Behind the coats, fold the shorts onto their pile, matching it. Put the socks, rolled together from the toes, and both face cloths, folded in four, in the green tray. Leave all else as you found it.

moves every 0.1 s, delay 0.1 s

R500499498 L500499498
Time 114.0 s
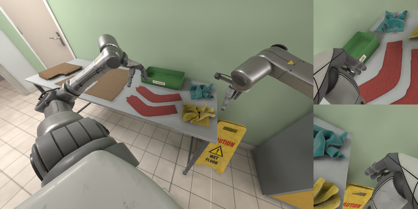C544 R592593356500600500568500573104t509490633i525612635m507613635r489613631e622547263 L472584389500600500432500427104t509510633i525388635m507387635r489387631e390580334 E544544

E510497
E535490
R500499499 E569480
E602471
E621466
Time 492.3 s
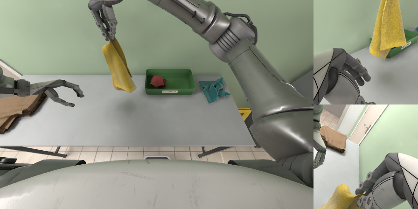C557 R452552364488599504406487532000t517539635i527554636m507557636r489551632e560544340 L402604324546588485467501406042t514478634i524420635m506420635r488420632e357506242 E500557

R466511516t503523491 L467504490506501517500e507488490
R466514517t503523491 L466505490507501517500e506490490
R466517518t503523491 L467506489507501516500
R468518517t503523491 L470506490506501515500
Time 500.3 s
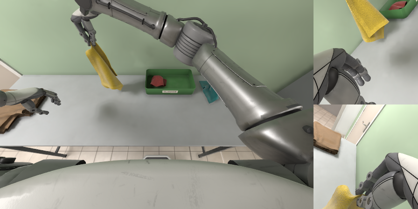C557 R423565380487599504406487532000t517539635i527554636m507557636r489551632e530545336 L373611317500600500463500407042t514478634i524420635m506420635r488420632e366492238 E500557

Rt503523491
R502500497t503523491
R503503494t503523491
R505508490499500499500t503523491
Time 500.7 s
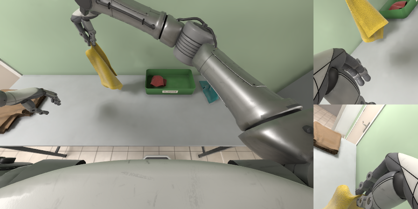C557 R423566379487599504406487532000t517539635i527554636m507557636r489551632e531546336 L373611317500600500463500407042t514478634i524420635m506420635r488420632e366492238 E500557

R508512486499500498500t503523491
R510516482499500497500t503523491
R512520478499500497500t503523491
R512523474499500497500t503523491
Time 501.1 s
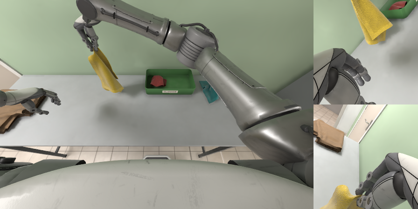C557 R426571375490599504406489533000t517539635i527554636m507557636r489551632e534549337 L373611317500600500463500407042t514478634i524420635m506420635r488420632e366492238 E500557

R513524474499501497500t503523491
R513524474498501497500t503523491
R513524474t503523491
R514524474499501498500t503523491
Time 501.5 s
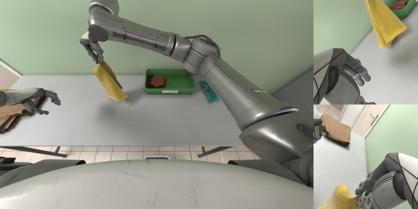C557 R431582363494600502406494534000t517539635i527554636m507557636r489551632e542560338 L373610317500600500463500407042t514478634i524420635m506420635r488420632e366492238 E500557

R514524474499501498500t503523491e513514500
R514524474499501498500t503523491e512515499
R514524475499502498500t503524491
R514524474499502498500t503524491
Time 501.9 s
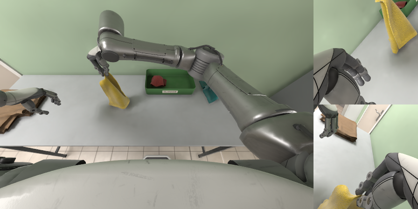C557 R437593353496600501407496536000t517539635i527554636m507557636r489551632e549567337 L373611317500600500463500407042t514478634i524420635m506420635r488420632e366493238 E500557

R514523474499502498500t503524491
R514523474499502498500t503523491
R514524474499502498500t503523491
R514524474499502498500t503524491
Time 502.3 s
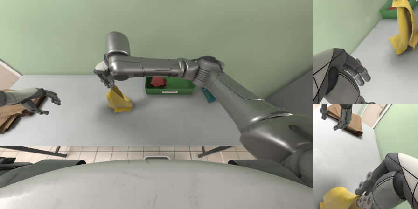C557 R442603343499600501408498539000t517539635i527554636m507557636r489551632e553576336 L373611317500600500463500407042t514478634i524420635m506420635r488420632e366493239 E500557

R514523474499502498500t503524491
R514522473499503498500t503524491
R515522473498503498500t503524491
R515522473498503498500t503524491
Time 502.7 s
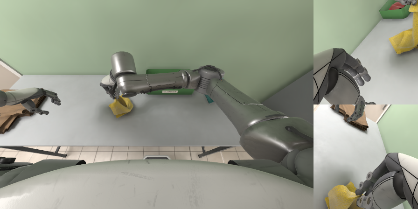C557 R447612333501600500409501542000t517539635i527554636m507557636r489551632e556582334 L373611317500600500463500407042t514478634i524420635m506420635r488420632e366493239 E500557

R515522473499503497500t503524491
R514522473499503497500t503524491
R514522473499502497500t503524491
R514520475498502497500t503524491
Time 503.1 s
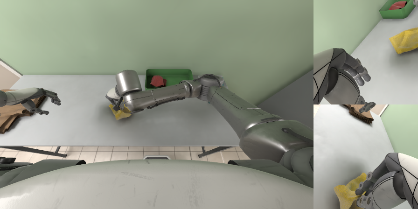C557 R454622321504600498411505546000t517539635i527554636m507557636r489551632e559592329 L373611317500600500463500407042t514478634i524420635m506420635r488420632e366493239 E500557

R513517478499502498500t503524491
R510513482499502499500t503524491
R508510486499502499500t503524491
R505506491t503524491
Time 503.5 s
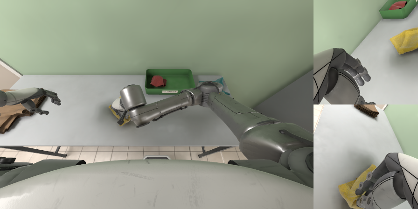C557 R458629313506600496413508549000t517539635i527554636m507557636r489551632e561597326 L373611317500600500463500407042t514478634i524420635m506420635r488420632e366493239 E500557

R502503495500500499500t503524491
R501500498t503524491
Rt503524491
Rt503524491
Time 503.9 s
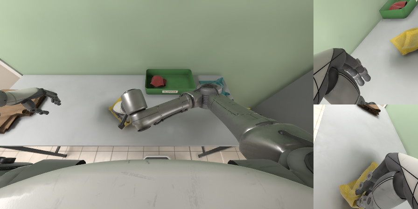C557 R459630311507600496413509549000t517539635i527554636m507557636r489551632e561598326 L373611317500600500463500407042t514478634i524420635m506420635r488420632e366493239 E500557

Rt503524491
Rt503524491
Rt503524491 L501498499
R501500499t503524491e501496500 L501495499e499499500
Rt503524491e501494499 L501491499e499494501
Rt503524491e502493497 L501486499e498489501
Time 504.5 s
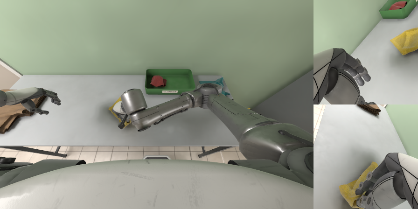C557 R459631311508600496413509549000t517539635i527554636m507557636r489551632e561597326 L373610317500600500463500407042t514478634i524420635m506420635r488420632e366492238 E500557

R501500499t503524491e503492495 L501483499e498486501
Rt503524491e503491494 L501481499e498484501
Rt503524491e503490493 L500480499e498482502
Rt503524491e503490493 L500479499e498482501
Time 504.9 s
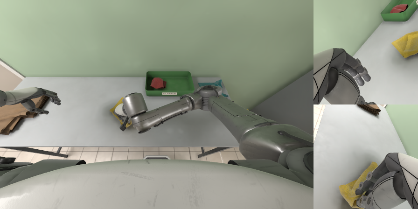C557 R459638312508600496413509549000t517539635i527554636m507557636r489551632e563600324 L373610317500600500463500407042t514478634i524420635m506420635r488420632e366491239 E500557

Rt503524491e503490494 L501480499e499483501
Rt503524491e502491495 L502482498e499485501
Rt503524491e502492496 L501485498e499487501
R501498499t503524491e501493497 L501488499e498491501
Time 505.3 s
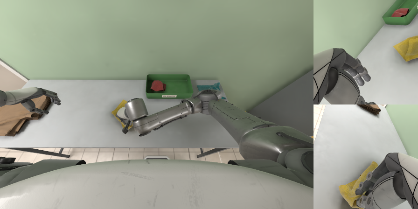C557 R459646312508600496413509549000t517539635i527554636m507557636r489551632e564604321 L373610317500600500463500407042t514478634i524420635m506420635r488420632e366492239 E500557

Rt503524491 L501493499e498496501
Rt503524491 Le499499501
Rt503524491
Rt503524491
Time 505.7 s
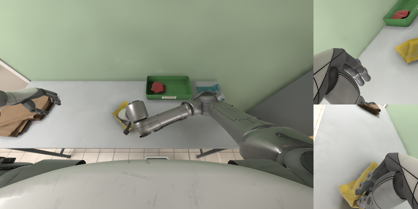C557 R459648312508600496413509549000t517539635i527554636m507557636r489551632e564606321 L373611317500600500463500407042t514478634i524420635m506420635r488420632e366493239 E500557

Rt503524491 L501498499
Rt503524491
Rt503524491 L501499499
Rt503524491 L504502499500501499500
Rt503524491 L510508499498504498500
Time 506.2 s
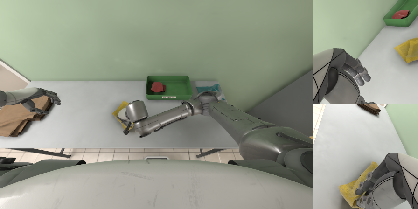C557 R459648312507600496413509549000t517539635i527554636m507557636r489551632e564605321 L373611317500600500463500407042t514478634i524420635m506420635r488420632e365493239 E500557

Rt503524491 L517516500497507497500e485521506
Rt503524491 L523523500495509496500e480530507
Rt503524491 L529528500495511495500e477540508
Rt503524491 L532531501495513495500e476548509
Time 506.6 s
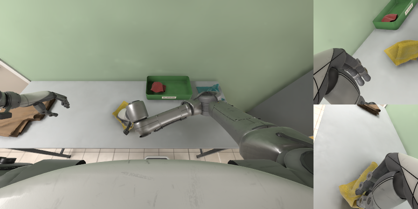C557 R459648312508600496413509549000t517539635i527554636m507557636r489551632e564606321 L382620317506600493451497413042t514478634i524420635m506420635r488420632e358504241 E500557

Rt503524491 L536533503495513496500e476554510
Rt503524491 L538533505496513498500e477561509
Rt503524491 L539532506499511500500e481566508
Rt503524491 L540528511502510501500e485567507
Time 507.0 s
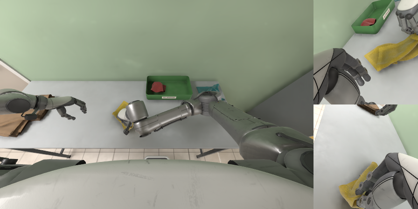C557 R459648311507600496413509549000t517539635i527554636m507557636r489551632e564605321 L395633318508599486437494422042t514478634i524420635m506420635r488420632e351521244 E500557

Rt503524491 L538525513503507501500e490568506
Rt503524491e498500500 L536520516505504502500e495566506
Rt503524491 L533515517507501503500e500562504
Rt503524491 L529510517508498502500
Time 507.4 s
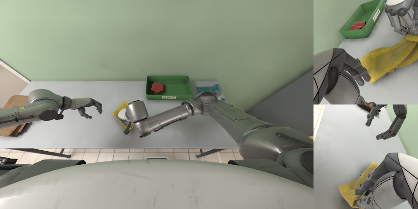C557 R459648311508600496413509549000t517539635i527554636m507557636r489551632e564606321 L411643326503600491431495428042t514478634i524420635m506420635r488420632e347555247 E500557

Rt503524491 L525506516508497501500
Rt503524491 L519502513507497501500
Rt503524491 L514500510506497501500
Rt503524491 L509499506504498501500
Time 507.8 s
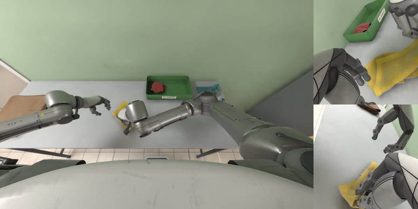C557 R459648311507600496413509549000t517539635i527554636m507557636r489551632e564606321 L419645333502600500434501424042t514478634i524420635m506420635r488420632e349571248 E500557

Rt503524491 L505499502502499500500
Rt503524491
Rt503524491
Rt503524491
Rt503524491
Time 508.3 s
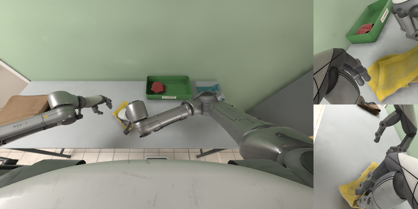C557 R459648311508600496413509549000t517539635i527554636m507557636r489551632e564606321 L420645334502600502435503424042t514478634i524420635m506420635r488420632e349573247 E500557

Rt503524491 L503500497502500499500
Rt503524491 L507501495503499498500
Rt503524491 L511503492504499497500
Rt503524491 L514504491506499496500
Rt503524491 L517508490508499494500
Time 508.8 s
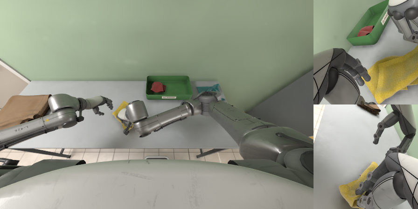C557 R459648311507600496413509549000t517539635i527554636m507557636r489551632e564606321 L423646332505600506436508424042t514478634i524420635m506420635r488420632e351579242 E500557

Rt503524491 L520512488509498492500
Rt503524491 L519514488510497492500
Rt503524491 L518515489511497492500
Rt503524491 L516518492511497492500
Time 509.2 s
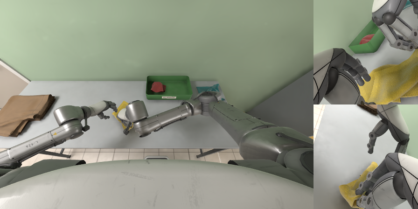C557 R459648311507600496413509549000t517539635i527554636m507557636r489551632e564606321 L431651328515597520440525424042t514478634i524420635m506420635r488420632e358595229 E500557

Rt503524491 L516520494510497493500
Rt503524491 L513520498509497494500
Rt503524491 L511518500508497494500
Rt503524491 L509514501506497496500
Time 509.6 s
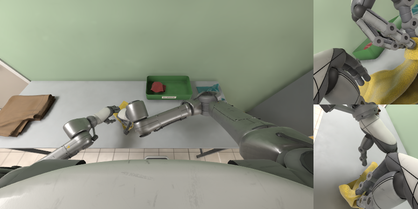C557 R459648312507600496413509549000t517539635i527554636m507557636r489551632e564606321 L437659328524591533447541426042t514478634i524420635m506420635r488420632e369610218 E500557

Rt503524491 L507510501505498497500
Rt503524491 L504505501
Rt503524491
Rt503524491 L501500499
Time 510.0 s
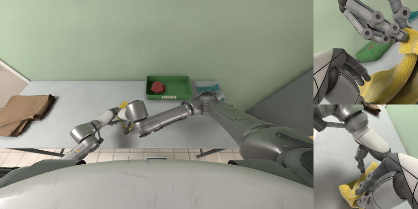C557 R459648312507600496413509549000t517539635i527554636m507557636r489551632e564606321 L439663329526588539450547427042t514478634i524420635m506420635r488420632e374614215 E500557

Rt503524491
Rt503524491
Rt503524491 L501499499
Rt503524491 L501500499
Rt503524491 L501502500
